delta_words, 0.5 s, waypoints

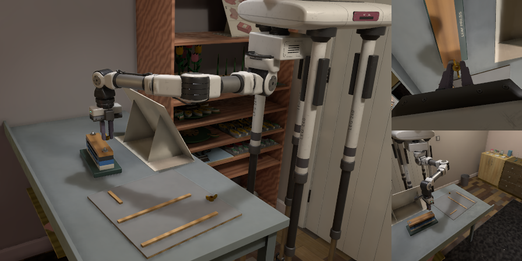R -321 529 1324, 1 100 0, 84 0 54, 17. Base. Camera 677, 1 35 94, 100 -3 0

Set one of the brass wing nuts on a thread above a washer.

R left 81 up 9 away 124 tipaway 0 close 7 B500500500
